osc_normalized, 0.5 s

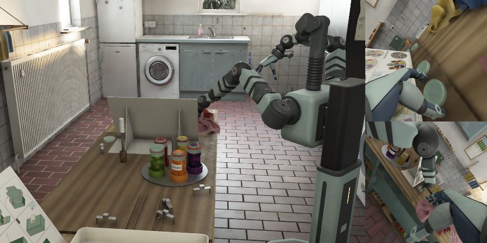R 353 -60 333, 0 0 -100, 63 78 -1, 81, tips 13 -10 103, 18 89 104, 3 90 105, -11 90 102. L 625 234 34, -1 0 -100, -62 -79 0, 73, tips 13 3 104, 20 -82 105, 5 -82 105, -8 -34 55. Base. Camera -816 1450 720, 73 -61 -31, -64 -77 0

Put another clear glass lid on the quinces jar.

[0.000, 0.000, 0.000, 0.000, 0.000, 0.000, -1.00, 0.000, 0.000, 0.000, 0.000, 0.000, 0.000, 0.000, 0.000, 0.000, 0.000, 0.000, 0.000, -0.001, -0.002, -0.061, 0.000, 0.000, 0.000, -0.69, 0.000, -0.025, 0.000, 0.000, 0.027, 0.001, 0.001, 0.028, 0.006, 0.000, 0.000, 0.000, 0.000, 0.000, 0.000]
